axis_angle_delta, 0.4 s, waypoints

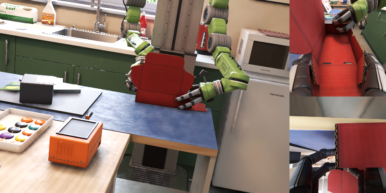R 473 -102 45, 86 7 -51, -8 100 0, 5, tips 19 -8 129, 18 13 126, -18 5 130, -18 -5 130. L 444 80 27, 4 -89 -45, -100 -4 -1, 122, tips 17 69 149, 18 -69 149, -18 -67 149, -18 66 150. Base. Camera 1889 55 452, -95 -8 -29, -13 98 14

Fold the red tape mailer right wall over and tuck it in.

right position: 0.0 0.0 -0.2; rotation: -0.15 0.92 -0.36 1.2; gripper: 1.2; thumb: 0.0 -0.4 0.0; index: 0.0 0.4 0.0; middle: 0.0 0.4 0.1; ring: 0.0 -0.3 0.1
left position: 0.2 0.3 -0.1; rotation: 0.08 0.25 0.96 1.5; gripper: 11.8; thumb: 0.1 0.0 0.0; index: 0.0 0.3 0.1; middle: 0.0 0.5 0.1; ring: 0.0 -0.1 0.0
base: 0.0 0.0 0.0
